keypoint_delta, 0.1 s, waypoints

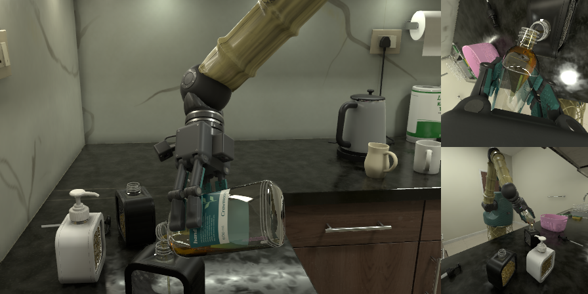R -28 278 586, -2 76 -65, 58 54 61, 53. Camera 455, 0 27 96, 100 0 0

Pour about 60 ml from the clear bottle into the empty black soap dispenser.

R501498500504505506492495494
